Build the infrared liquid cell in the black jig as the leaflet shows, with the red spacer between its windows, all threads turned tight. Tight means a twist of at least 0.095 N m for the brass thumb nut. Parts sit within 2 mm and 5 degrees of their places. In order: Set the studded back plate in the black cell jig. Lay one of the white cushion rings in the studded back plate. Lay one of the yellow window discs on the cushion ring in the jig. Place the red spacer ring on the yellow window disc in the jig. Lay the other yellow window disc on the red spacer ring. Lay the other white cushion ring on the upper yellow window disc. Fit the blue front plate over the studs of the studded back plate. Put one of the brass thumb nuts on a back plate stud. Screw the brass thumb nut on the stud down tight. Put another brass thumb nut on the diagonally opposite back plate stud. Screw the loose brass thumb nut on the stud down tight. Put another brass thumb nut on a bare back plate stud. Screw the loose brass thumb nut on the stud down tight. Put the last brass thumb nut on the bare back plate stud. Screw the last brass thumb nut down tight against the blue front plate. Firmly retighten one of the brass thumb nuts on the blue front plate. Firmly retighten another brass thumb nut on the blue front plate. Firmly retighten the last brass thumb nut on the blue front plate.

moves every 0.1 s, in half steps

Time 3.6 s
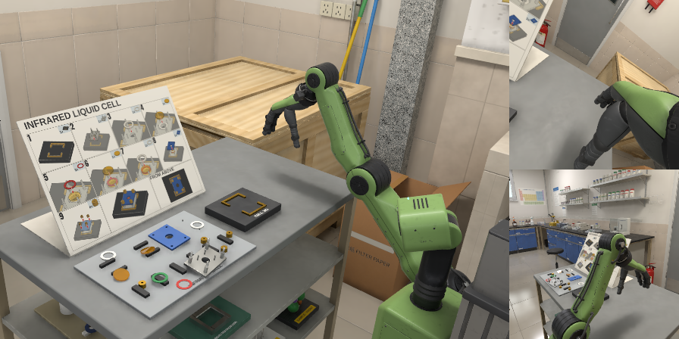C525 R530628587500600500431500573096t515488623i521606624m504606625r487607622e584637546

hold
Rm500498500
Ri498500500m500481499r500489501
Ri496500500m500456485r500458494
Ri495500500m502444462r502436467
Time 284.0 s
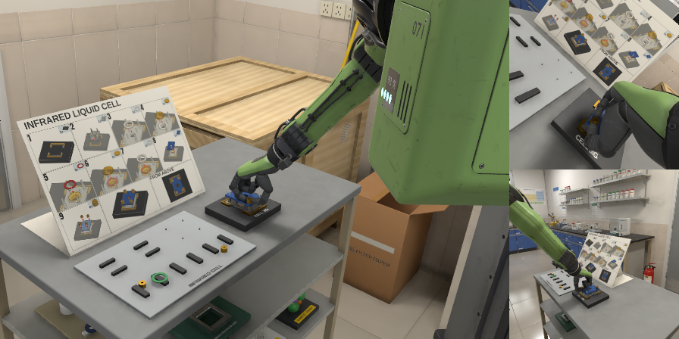C525 R509650529500600500409500542007t519532606i518563608m507544569r490542562e565545489

Rt492500500i508499500
Rt489502500i510496500
Ri507496500
Rt497504500i502495500
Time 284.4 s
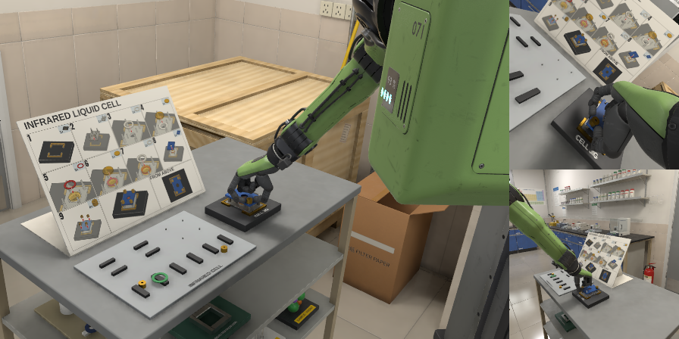C525 R509650529500600500409500542003t508534606i529559608m507544569r490542562e565545489

Rt502506499i497493498
Rt505508498i495492497
Rt505505499i496494498
Rt505504499
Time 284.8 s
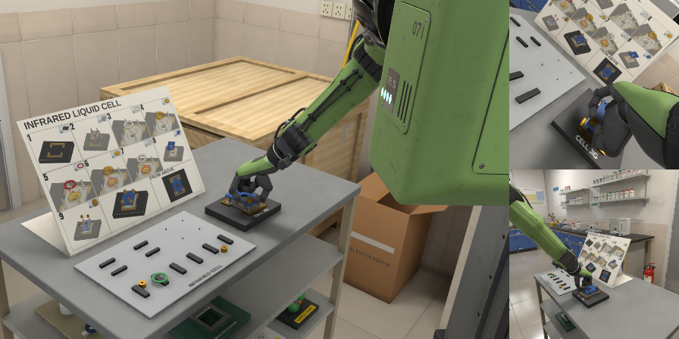C525 R509650529500600500409500542000t510537606i527556608m507544569r490542562e565545489

Ri496496497
Rt506504498i496496497
Rt507504497i496496497
Rt507504497i496495497
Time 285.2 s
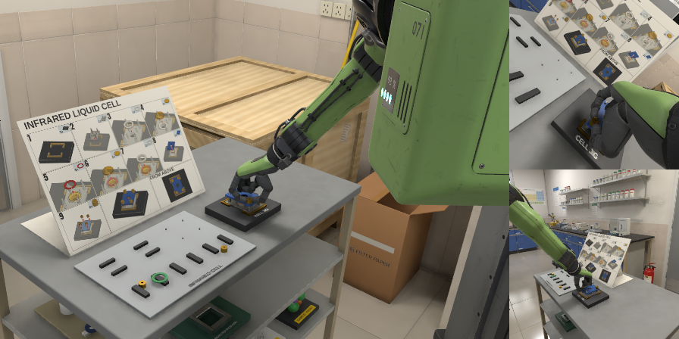C525 R509650529500600500409500542001t513535607i523558608m507544569r490542562e565545489

Rt506505497i496495497
Rt506505497
Rt505506497
Rt502499500i498501500
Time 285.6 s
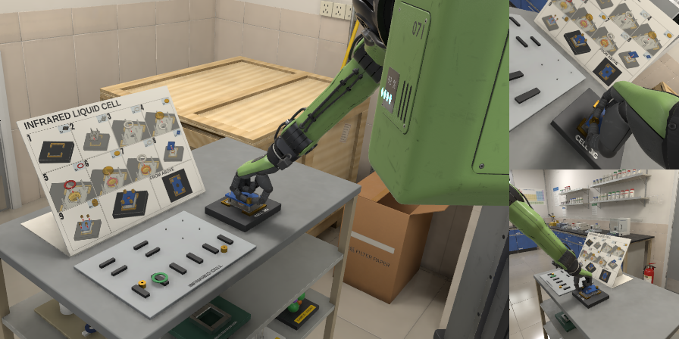C525 R509650529500600500409500542003t518534606i519558608m507544569r490542562e565545489

Rt502498499i499504499
Rt501498499i499505499
Rt498498500i502503500
Rt493500500i506500500
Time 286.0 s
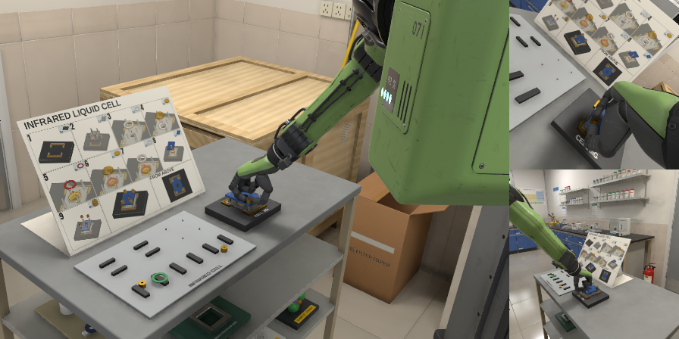C525 R509650529500600500409500542007t518531606i519563608m507544569r490542562e565545489

Rt490501500i510497500
Rt490502500i509496500
Rt495503500i504495500
Rt500506500i499494499
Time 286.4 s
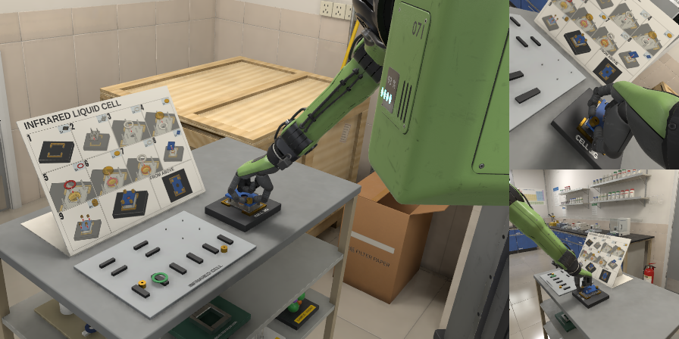C525 R509650529500600500409500542002t508534606i529558608m507544569r490542562e565545489

Rt505508499i496492498
Rt506506499i496494498
Ri496495498
Rt505504498
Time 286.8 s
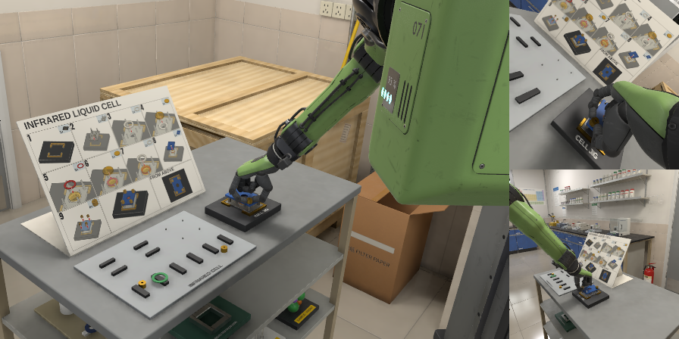C525 R509650529500600500409500542000t510537607i526556608m507544569r490542562e565545489

Rt506504497i496496497
Rt506504497i496496497
Rt507504497i496496497
Ri496495497
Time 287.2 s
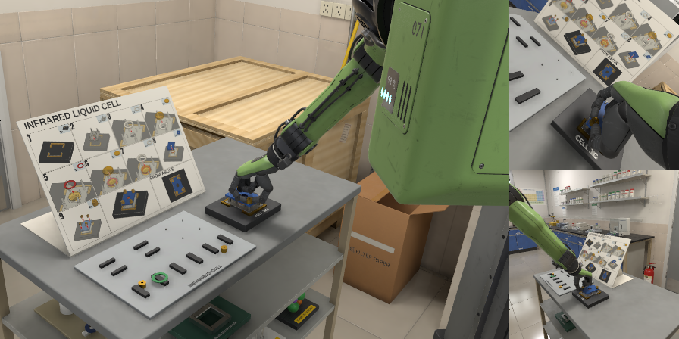C525 R509650529500600500409500542002t514535606i523558608m507544569r490542562e565545489

Rt506505497i496495497
Rt505506497
Rt503499500i498500500
Ri499502499
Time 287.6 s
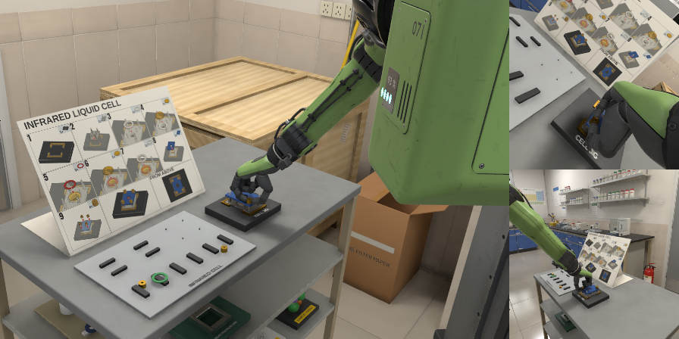C525 R509650529500600500409500542003t518533607i518559608m507544569r490542562e565545489

Rt502498499i499505499
Rt500498499i501504499
Rt496499499i505502500
Rt491501500i509498500
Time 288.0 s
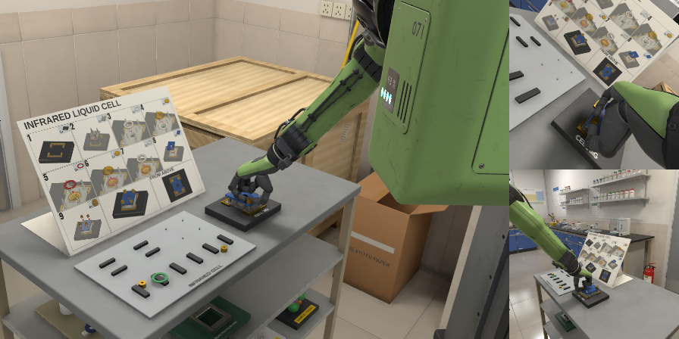C525 R509650529500600500409500542007t517532606i521563608m507544569r490542562e565545489

Rt489502500i510496500
Rt492503500i506496500
Rt498504500i501495500
Rt503507499i496493498
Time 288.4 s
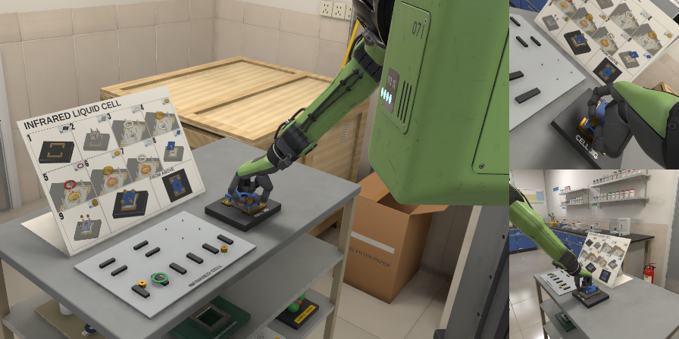C525 R509650529500600500409500542001t508535606i528558608m507544569r490542562e565545489

Rt505508499i495492498
Rt505505499
Rt505504499
Rt506504498i496496497
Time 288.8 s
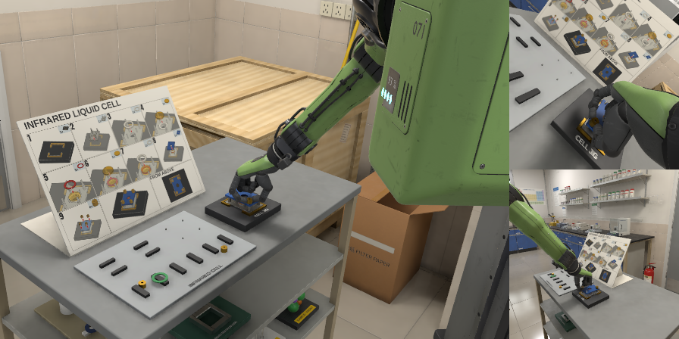C525 R509650529500600500409500542000t510537607i526556608m507544569r490542562e565545489

Rt507503498
Rt507504497i495496497
Rt507504497
Rt506505497i496495497
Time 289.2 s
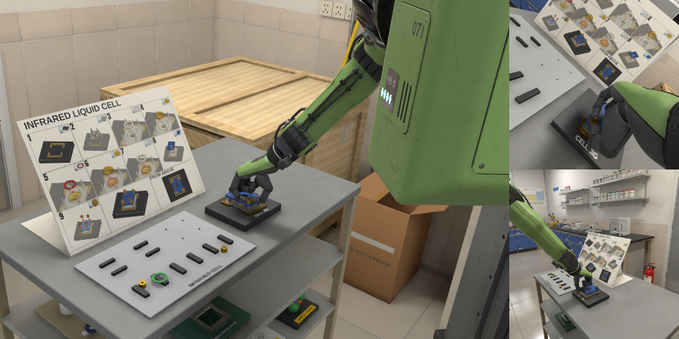C525 R509650529500600500409500542002t515534607i522558609m507544569r490542562e565545489

Rt505506497
Rt504506497
Rt503499499i499501499
Rt502498499i499504499
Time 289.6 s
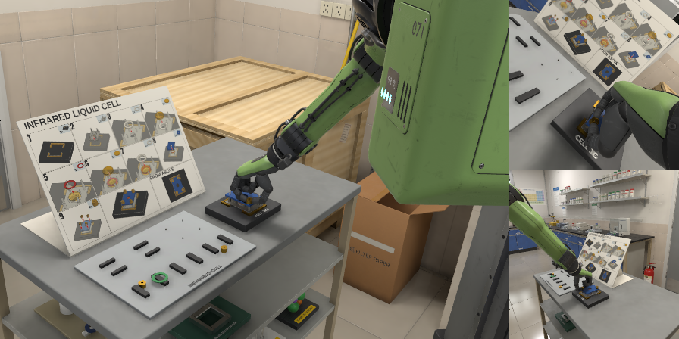C525 R509650529500600500409500542004t519533606i519559608m507544569r490542562e565545489

Rt501498500i499505500
Rt497499500i503503500
Rt492500500i507500500
R500500500t489501500i510497500
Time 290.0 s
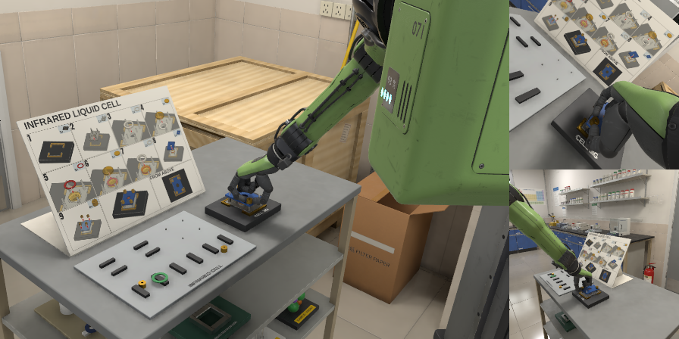C525 R509650529500600500409500542007t514532606i523563608m507544569r490542562e565545489

Rt491502500i508496500
Rt496504500i503495500
Rt502506499i498493498
Rt505508499i495492498
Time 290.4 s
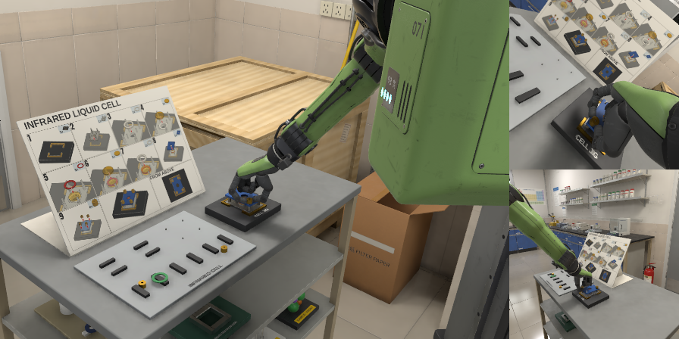C525 R509650529500600500409500542000t509537606i527556607m507544569r490542562e565545489

Rt506506499i496494498
Rt505504499
Ri497495497
Rt506503498i496496497
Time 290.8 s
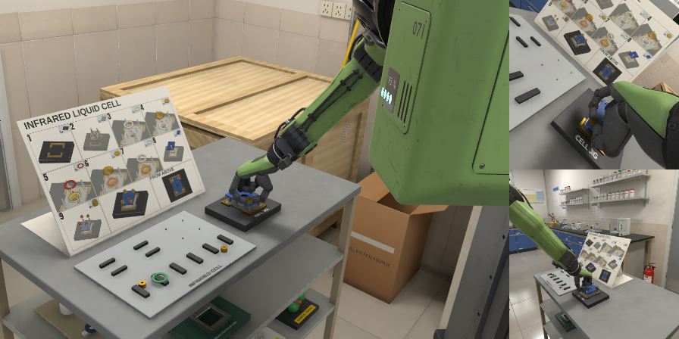C525 R509650529500600500409500542000t511536607i526556608m507544569r490542562e565545489

Rt506504497i495496497
Rt507504497i495496497
Rt507505497i496495497
Ri497495497
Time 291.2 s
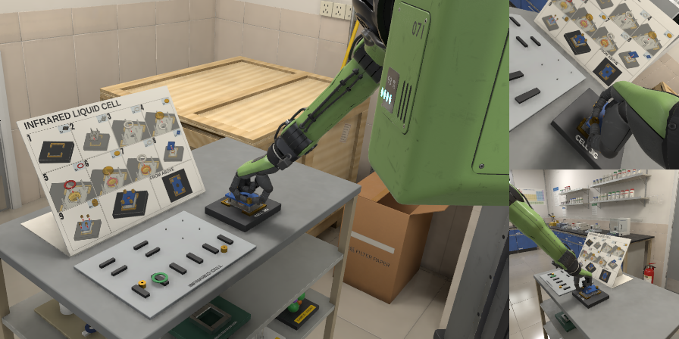C525 R509650529500600500409500542002t516534606i520558609m507544569r490542562e565545489

Rt505506497
Rt502499500i498500500
Ri499503499
Rt501498499i499505499
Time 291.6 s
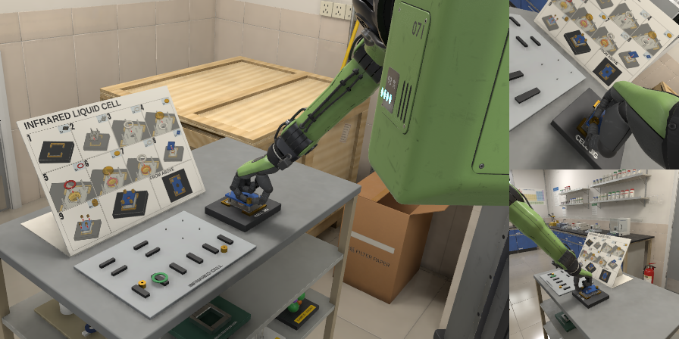C525 R509650529500600500409500542004t518533607i518560608m507544569r490542562e565545489

Rt499498499i502504499
Rt495499499i506501500
Rt490501500i509498500
Rt489502500i509496500
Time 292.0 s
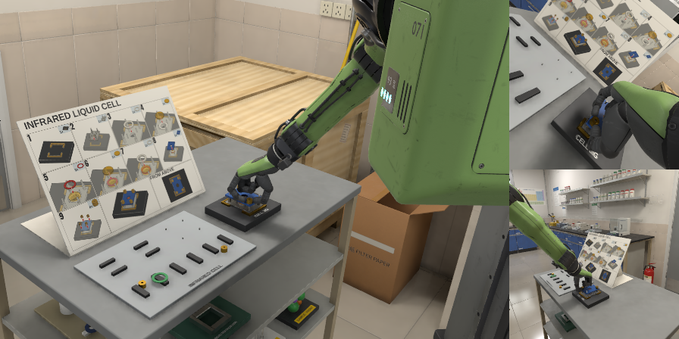C525 R509650529500600500409500542006t512532606i525562608m507544569r490542562e565545489

Rt494503500i505495500
Rt500505500i500494500
Rt504507499i496492498
Rt505508499i495492498
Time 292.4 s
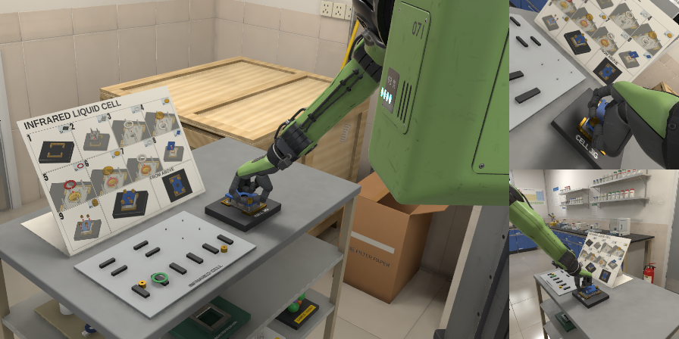C525 R509650529500600500409500542000t509537606i527556608m507544569r490542562e565545489

Rt505504499i497495498
Ri496496497
Rt506503498
Rt506504498i495496497
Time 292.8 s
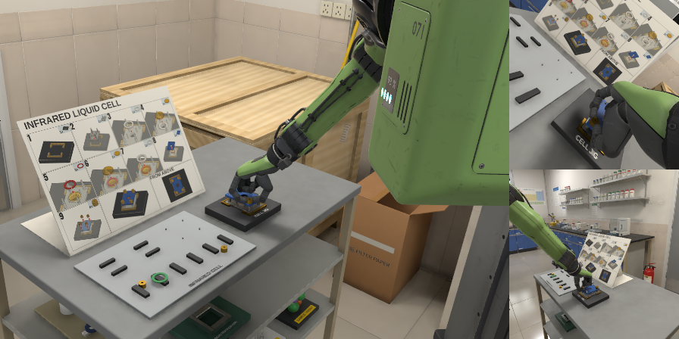C525 R509650529500600500409500542000t512536607i525557608m507544569r490542562e565545489

Rt507504497
Ri496495497
Rt506505497i497495497
Rt505506497
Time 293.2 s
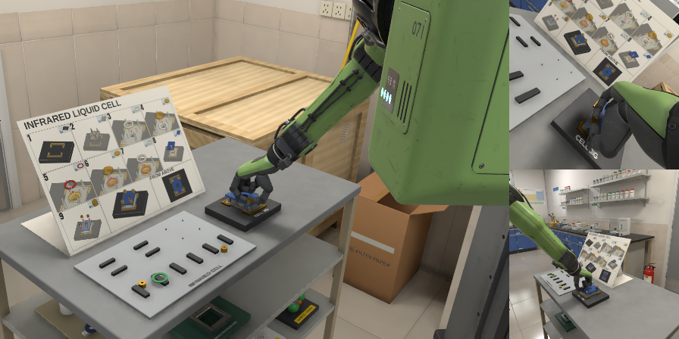C525 R509650529500600500409500542002t517534606i520559609m507544569r490542562e565545489

Ri499494497
Rt502499499i498502499
Rt502498499i499504499
Rt501498500i500505500
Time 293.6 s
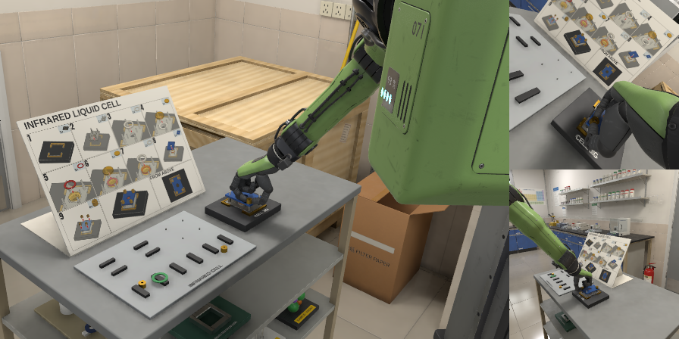C525 R509650529500600500409500542005t519533606i518561608m507544569r490542562e565545489

Rt497499500i504502500
Rt492500500i508499500
Rt489501500i510496500
Rt491502500i507496500
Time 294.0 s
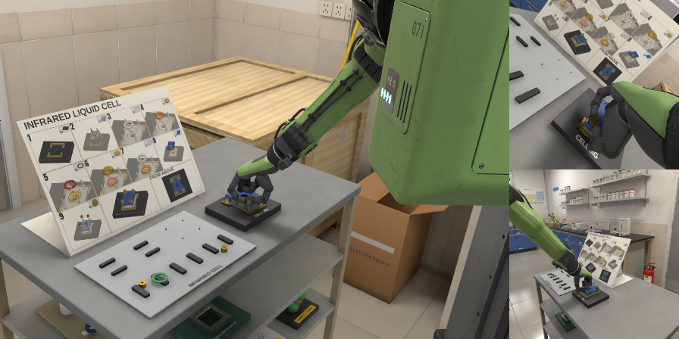C525 R509650529500600500409500542005t510532606i527560608m507544569r490542562e565545489

Rt497504500i502495499
Rt502507499i497493498
Rt505508499i495492498
Rt505505499
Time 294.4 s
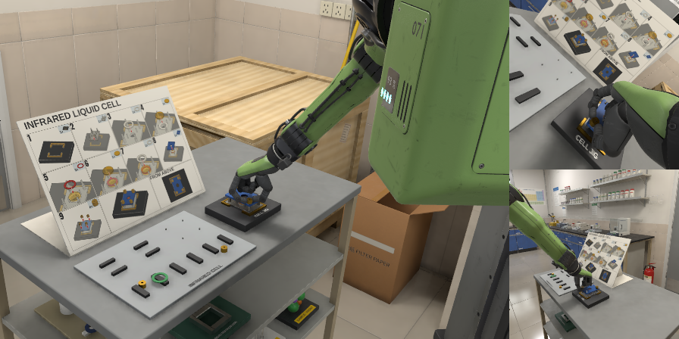C525 R509650529500600500409500542000t509537606i527556608m507544569r490542562e565545489

Rt505504499
Rt506504498i497496497
Rt506504498i496496497
Rt506504497i495496497
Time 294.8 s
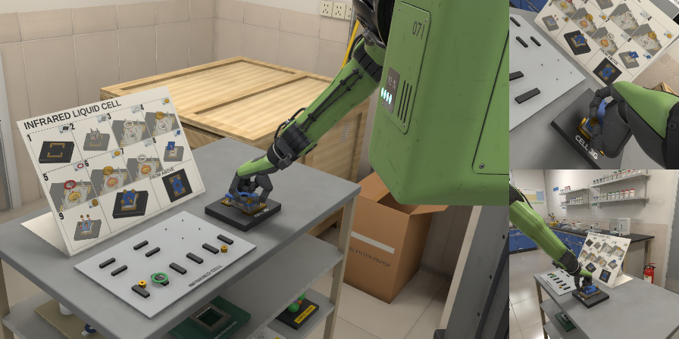C525 R509650529500600500409500542000t512536607i525557608m507544569r490542562e565545489

Rt507504497
Rt507505497i496495497
Ri497495497
Rt505506497
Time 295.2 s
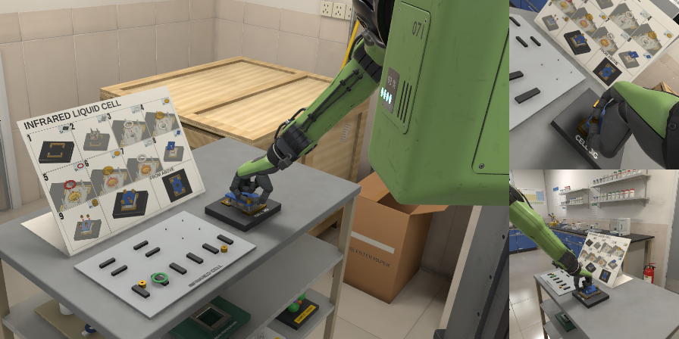C525 R509650529500600500409500542002t517534606i519558608m507544569r490542562e565545489

Rt502499499i498501499
Rt502498499i499504499
Rt501497500
Rt498498500i502503500
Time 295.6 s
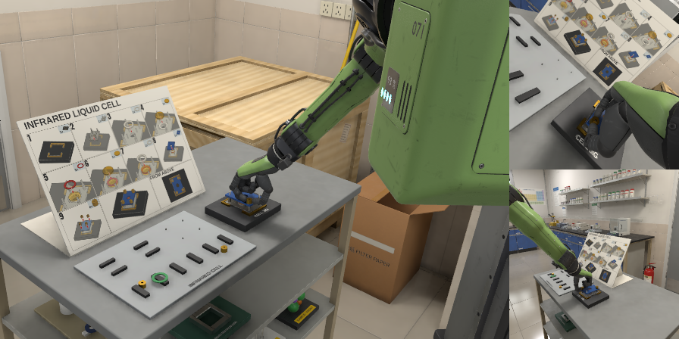C525 R509650529500600500409500542007t519532606i518562607m507544569r490542562e565545489

Rt494500500i507500500
Rt490502500i510498500
Rt490503500i509496500
Rt494503500i504495500
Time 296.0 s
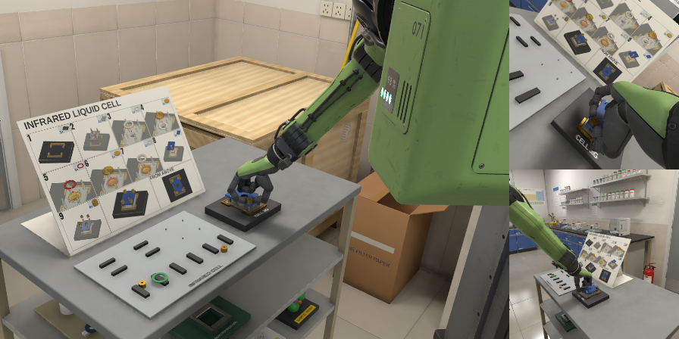C525 R509650529500600500409500542004t508533606i529560608m507544569r490542562e565545489

Rt500505499i499494499
Rt505507499i496492498
Rt506506499i495493498
Ri496495498
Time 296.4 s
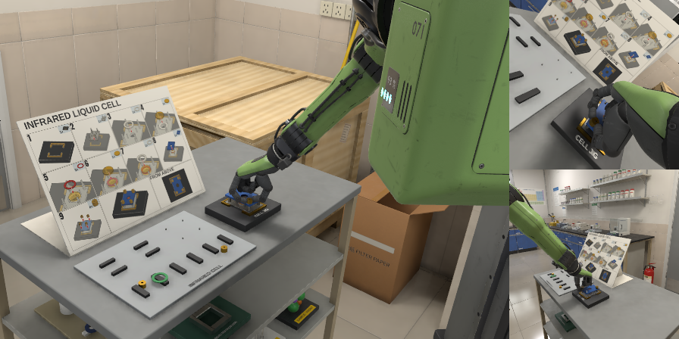C525 R509650529500600500409500542000t510537606i527556608m507544569r490542562e565545489

Rt505504498
Rt505504498i496496497
Rt506504498
Rt507504498i496496497
